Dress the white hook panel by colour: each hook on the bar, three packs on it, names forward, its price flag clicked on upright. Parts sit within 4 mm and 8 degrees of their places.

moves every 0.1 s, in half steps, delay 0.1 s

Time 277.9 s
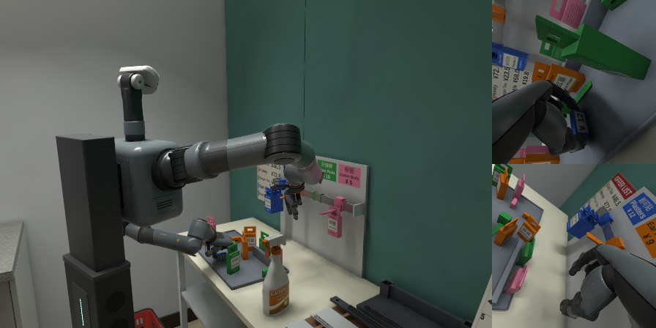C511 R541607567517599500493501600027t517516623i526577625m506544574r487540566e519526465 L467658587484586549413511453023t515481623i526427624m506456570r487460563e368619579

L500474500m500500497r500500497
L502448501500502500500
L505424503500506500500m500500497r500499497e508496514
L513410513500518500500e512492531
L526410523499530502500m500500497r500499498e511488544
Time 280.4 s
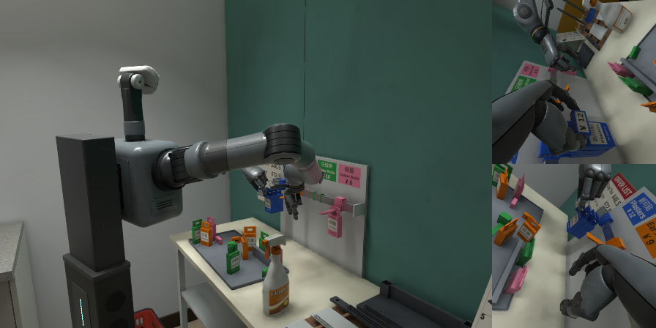C511 R541607567517599500493501600027t517516623i526577625m506544574r487540566e519526465 L512597622545586524439510579023t516481624i526427625m506455563r486457556e392576627

L505500503500496496500
L507502504
L509502505
L511500505
L510500504
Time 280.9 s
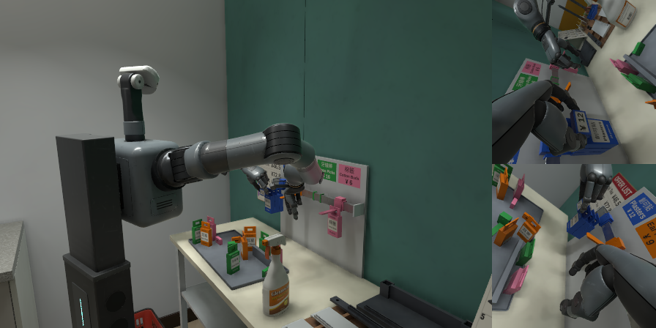C511 R541607567517599500493501600027t517516623i526577625m506544574r487540566e519526465 L514597623546585525438511578023t516481624i526428625m506455563r486457556e393577627

L505498503
L503500502
hold
L502500501
hold
L500500500
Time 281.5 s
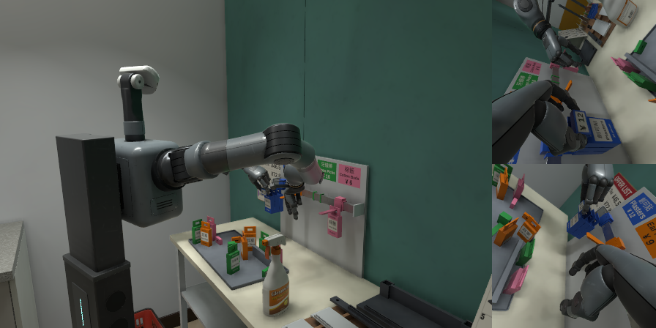C511 R541607567517599500493501600027t517516623i526577625m506544574r487540566e519526465 L515597624546585525438511578023t516481624i526427625m506455563r486457556e394576627

hold
L502500501
L503500502
L507500504
L510500506
L510500506
L512500507
